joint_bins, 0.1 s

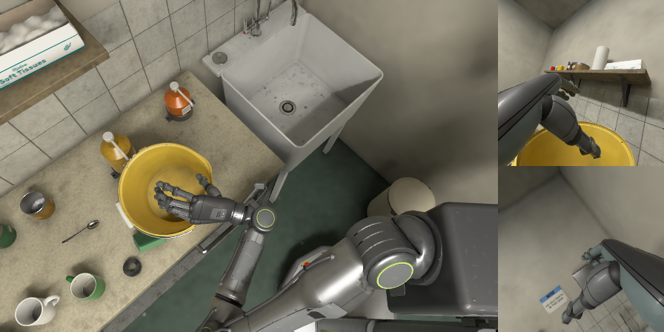R joints 77 14 97 52 -62 74, 681 59 1751, 1 100 -7, 92 2 39, 114, tips 18 -13 147, 25 124 148, 5 125 149, -15 125 145, -33 123 122. L joints -36 47 135 122 99 -42, 271 694 1194, 62 73 -29, 46 -64 -61, 114, tips 18 13 147, 25 -126 148, 6 -128 148, -15 -125 144, -33 -120 124. Torso joints 928. Camera -52 543 2111, 38 -3 -92, 3 -100 5

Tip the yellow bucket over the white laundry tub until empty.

128 128 128 128 128 128 255 128 128 128 128 128 128 128 128 128 128 128 128 128 128 128 120 126 127 119 124 133 255 128 128 128 128 128 128 128 128 128 128 128 128 128 128 128 128
